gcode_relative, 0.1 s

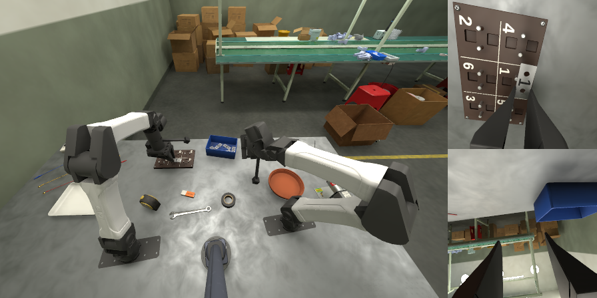R 338 -208 125, 79 -6 -62, 5 100 -3, 61. L 419 162 57, -1 0 -100, -98 18 1, 19. Camera -82 -13 644, 66 -11 -74, -16 -99 0

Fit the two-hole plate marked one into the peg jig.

T1 G91 G1 X0.0 Y0.0 Z0.0 A0.0 B0.0 C0.0 S60.9
T2 G91 G1 X2.3 Y8.6 Z0.5 A0.0 B-0.1 C0.7 S8.8
